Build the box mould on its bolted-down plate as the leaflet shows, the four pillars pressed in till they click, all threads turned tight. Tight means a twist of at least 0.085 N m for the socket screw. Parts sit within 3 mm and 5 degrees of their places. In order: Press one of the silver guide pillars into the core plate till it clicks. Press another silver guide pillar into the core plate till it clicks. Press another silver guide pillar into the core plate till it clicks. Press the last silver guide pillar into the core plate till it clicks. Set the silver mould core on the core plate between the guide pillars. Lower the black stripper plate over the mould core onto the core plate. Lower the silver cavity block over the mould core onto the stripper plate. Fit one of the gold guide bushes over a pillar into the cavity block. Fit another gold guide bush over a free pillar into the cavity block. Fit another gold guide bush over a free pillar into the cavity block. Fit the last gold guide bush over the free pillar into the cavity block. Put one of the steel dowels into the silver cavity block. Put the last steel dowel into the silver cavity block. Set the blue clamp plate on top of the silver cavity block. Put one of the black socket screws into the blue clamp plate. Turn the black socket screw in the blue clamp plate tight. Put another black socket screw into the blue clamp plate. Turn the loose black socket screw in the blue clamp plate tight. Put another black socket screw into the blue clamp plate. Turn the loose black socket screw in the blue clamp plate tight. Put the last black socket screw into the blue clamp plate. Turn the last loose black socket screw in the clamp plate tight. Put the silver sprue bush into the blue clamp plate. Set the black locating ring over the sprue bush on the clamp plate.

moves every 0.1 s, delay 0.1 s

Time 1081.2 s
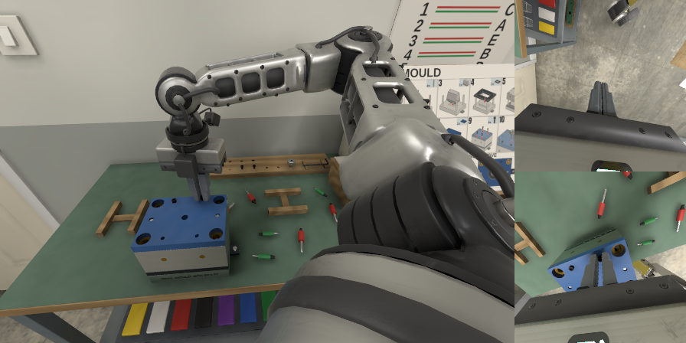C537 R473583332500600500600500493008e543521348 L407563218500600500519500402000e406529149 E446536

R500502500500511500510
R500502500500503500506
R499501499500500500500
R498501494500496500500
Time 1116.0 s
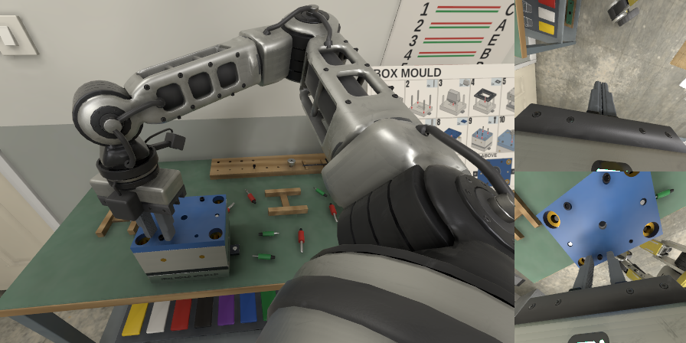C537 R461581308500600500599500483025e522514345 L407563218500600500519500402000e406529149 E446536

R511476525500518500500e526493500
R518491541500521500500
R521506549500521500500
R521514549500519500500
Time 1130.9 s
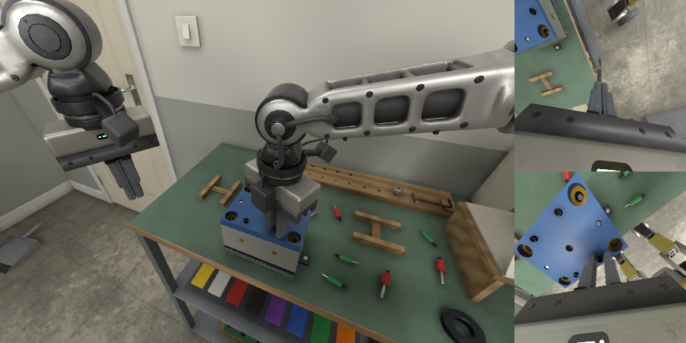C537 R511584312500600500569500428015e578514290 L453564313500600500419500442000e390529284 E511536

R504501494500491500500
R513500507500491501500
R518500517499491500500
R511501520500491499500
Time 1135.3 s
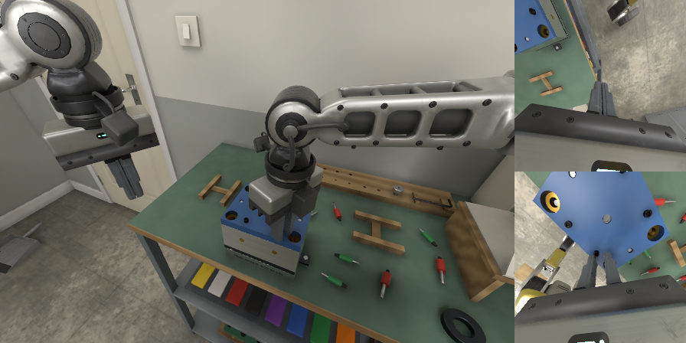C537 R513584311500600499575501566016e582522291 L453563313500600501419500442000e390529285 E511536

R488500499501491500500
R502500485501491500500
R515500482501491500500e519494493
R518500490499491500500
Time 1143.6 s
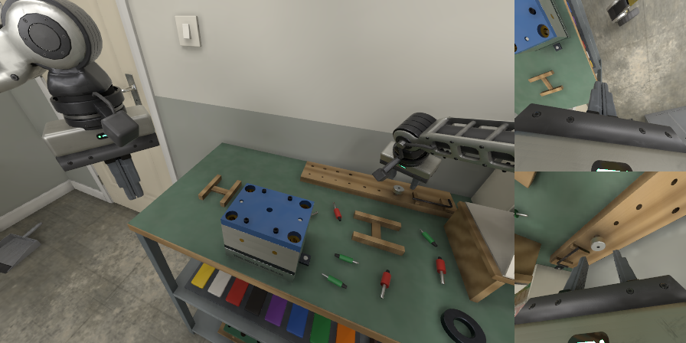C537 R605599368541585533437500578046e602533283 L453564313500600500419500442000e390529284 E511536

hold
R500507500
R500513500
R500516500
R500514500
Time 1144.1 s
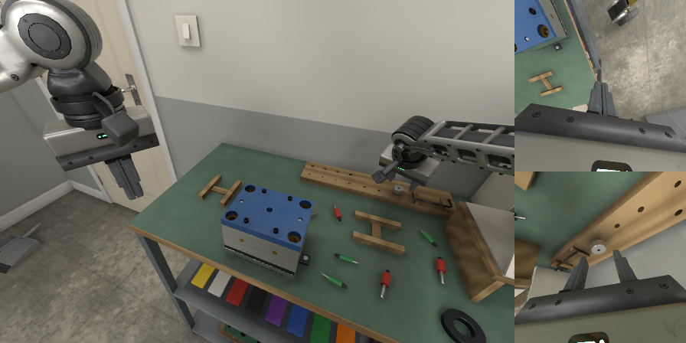C537 R605602368540585533437500578046e601535284 L453564313500600500419500442000e390529284 E511536

R500509500
R500504500
hold
R500500500500500500460
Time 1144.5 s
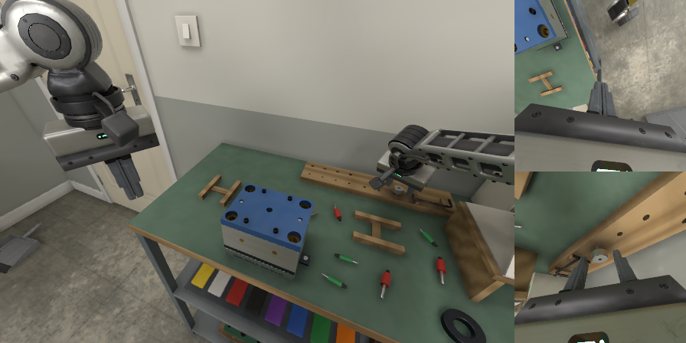C537 R605606368541585533437500578046e601537284 L453564313500600500419500442000e390529284 E511536

R500500500500500500460
R500500500500500500469
hold
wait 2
R500492500
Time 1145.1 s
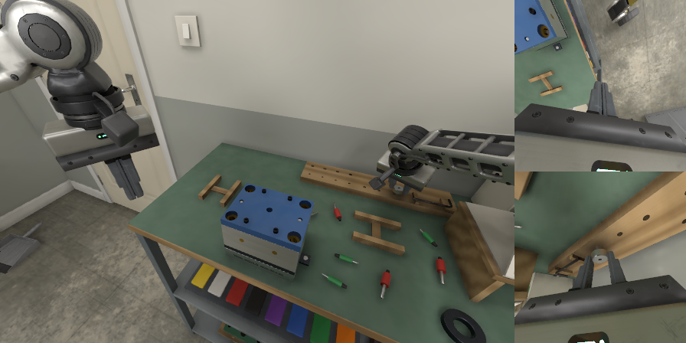C537 R605606368541585533437500578026e601537284 L453564313500600500419500442000e390529284 E511536

R500485500
R500486500
R498492499500499500500
R488489499500496500500
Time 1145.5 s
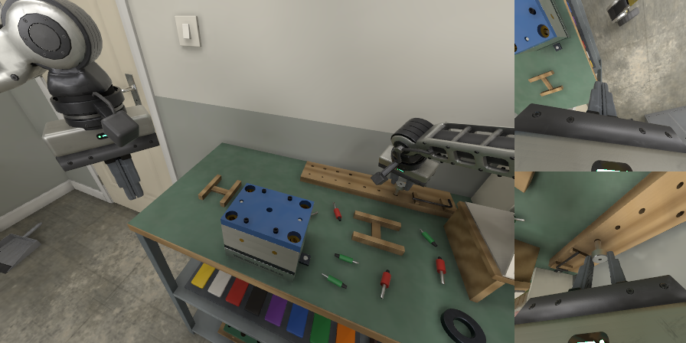C537 R605602368540585533437500578026e601535284 L453564313500600500419500442000e390529284 E511536

R476483498500492500500
R463479497500489500500
R455480496500488500500
R450480496500488500500
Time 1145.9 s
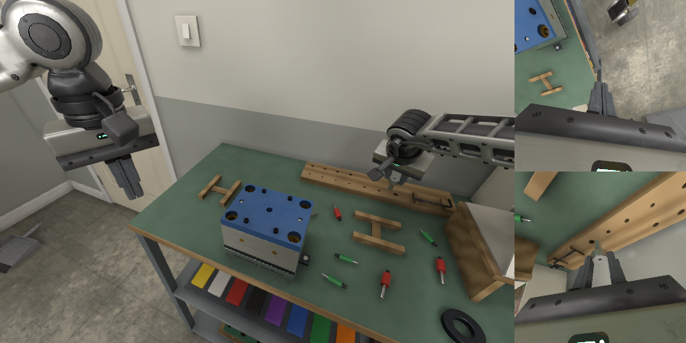C537 R596595367537585537429500571026e602530282 L453564313500600500419500442000e390529284 E511536

R450481494500487500500
R451481492500487500500
R451482490500487500500
R451483486499487500500
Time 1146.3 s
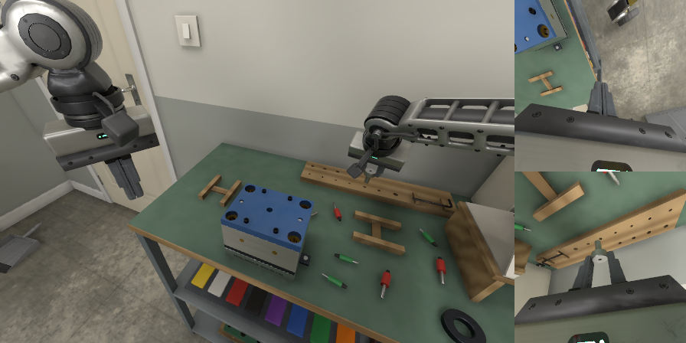C537 R575587364529585544417500556026e600525283 L453564313500600500419500442000e390529284 E511536

R452483483499487500500
R453484480500487500500e492486501
R455485477500487500500e492485500
R455487474500487501500e492486500
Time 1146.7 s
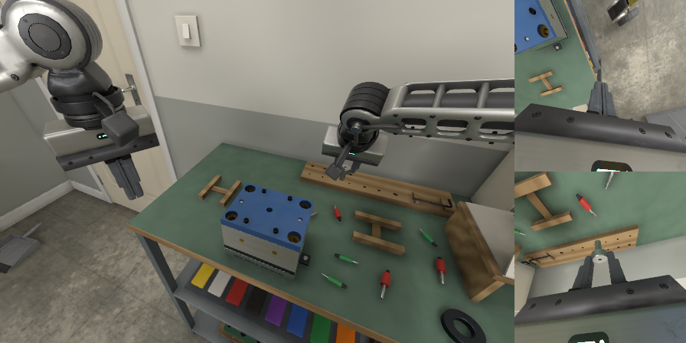C537 R554580357521585548408500539026e596519284 L453564313500600500419500442000e390529284 E511536

R456487473500487501500
R457487472500487500500
R457487472499487500500
R456487472499487500500
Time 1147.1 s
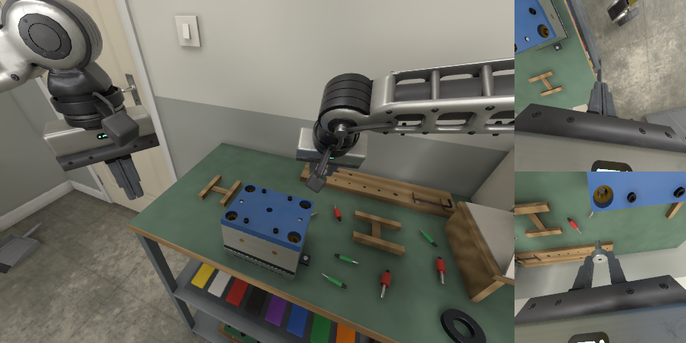C537 R538575347512585551403500523026e593514284 L453564313500600500419500442000e390529284 E511536

R456488472500487500500
R457490471500487500500
R459494473500487500500
R471507481500487500500
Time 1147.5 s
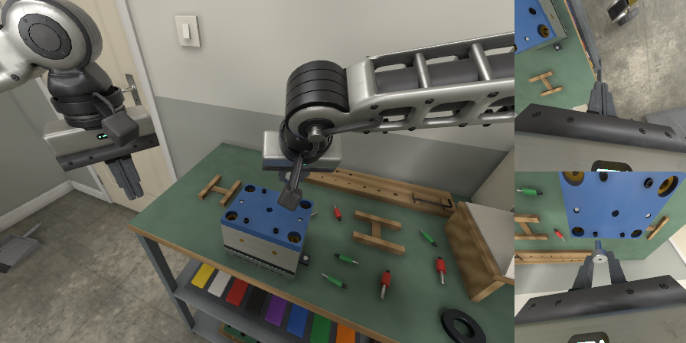C537 R517569332501585552400500501026e585509286 L453564313500600500419500442000e390529284 E511536

R484519490500489500500
R494517496
R498506499499498501500
hold
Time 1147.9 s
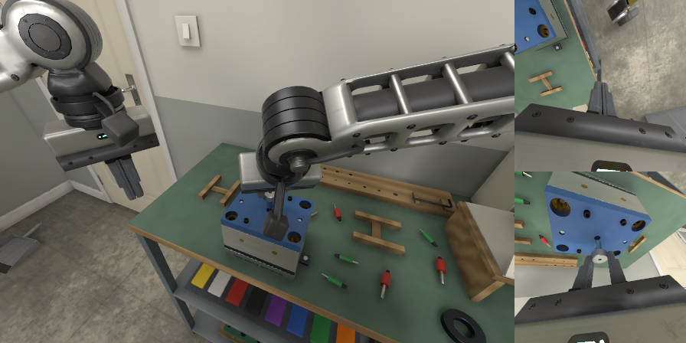C537 R509574327494585552401501487026e582511288 L453564313500600500419500442000e390529284 E511536

R501500500500500500500
hold
hold
hold
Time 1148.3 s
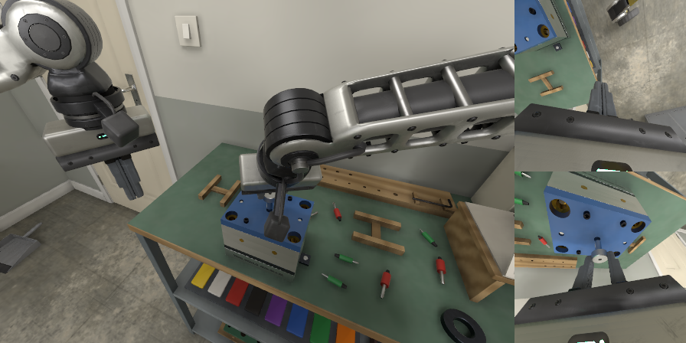C537 R509574327493585551401500486026e582512288 L453564313500600500419500442000e390529284 E511536

R500501500
R500502500
R501504500
R501505500
R500505500
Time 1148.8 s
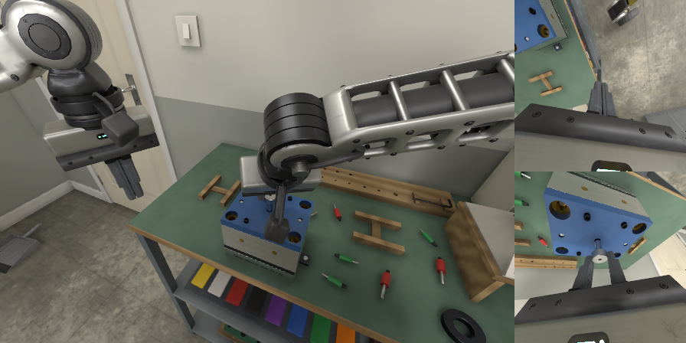C537 R509575327493585551401500486026e582512288 L453564313500600500419500442000e390529284 E511536

R499505500
R500504499
hold
hold
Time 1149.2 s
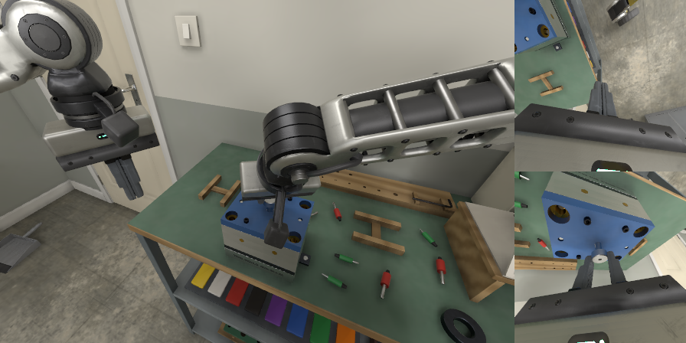C537 R509577327493585552401500486026e582513288 L453564313500600500419500442000e390529284 E511536

hold
R500504500
R500509500
R500512500
R500511500
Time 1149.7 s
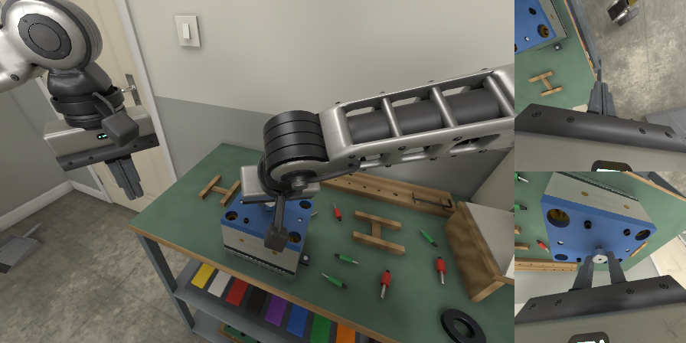C537 R509580327493585552401500486026e582514289 L453564313500600500419500442000e390529284 E511536

R500508499
R500505500
hold
hold
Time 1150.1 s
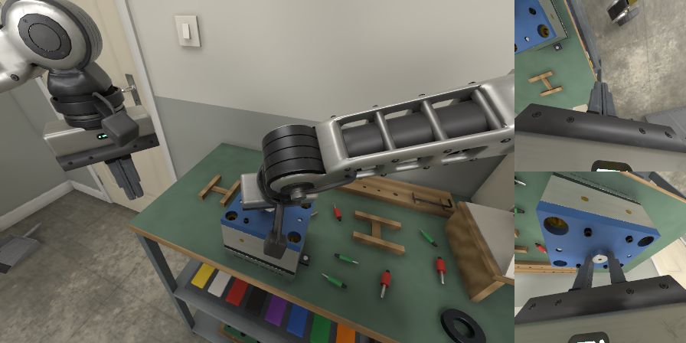C537 R509583327493585552401500486026e582516290 L453564313500600500419500442000e390529284 E511536

hold
R501502500500500500517
hold
hold
R500500500
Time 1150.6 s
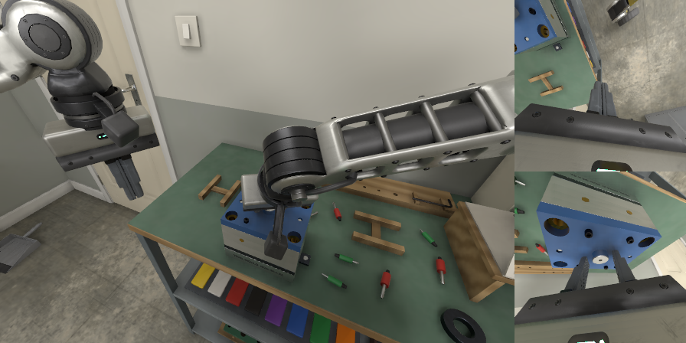C537 R509583327493585552401500486043e582516290 L453564313500600500419500442000e390529284 E511536

R500497500
R500492500
R504484499499505501500
R510478496499515502500
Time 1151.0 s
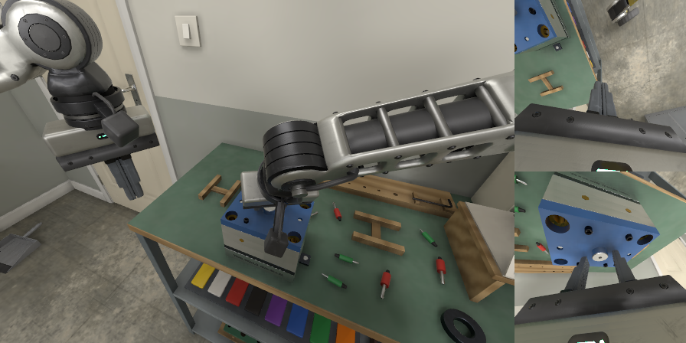C537 R509581326493585551401500487043e582516289 L453564313500600500419500442000e390529284 E511536

R522482491498523502537e504484492
R537496484497527503500
R549506479497529503500
R553511477498529503500
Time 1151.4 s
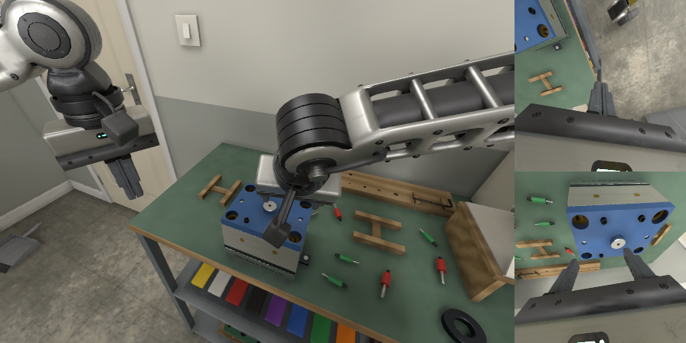C537 R521576322507587549402496521080e586510286 L453563313500600500419500442000e390529284 E511536

R553512476498529503500
R552513476497529503500
R553513475497529503500
R552513475497529503500e532506477
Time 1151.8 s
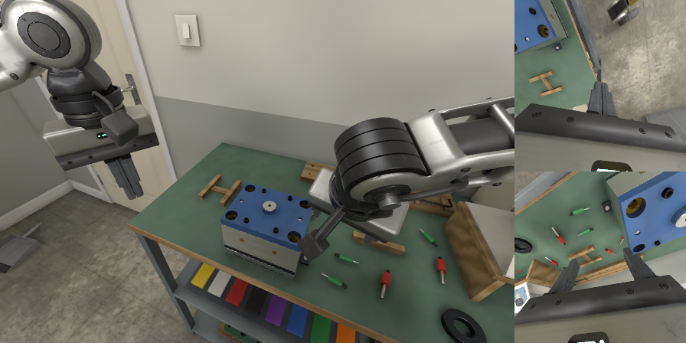C537 R544581312522589539420493560080e599512280 L453563313500600500419500442000e390529284 E511536

R552512475497529503500
R551512475497529503500
R551513475497530503500
R551512475497529503500
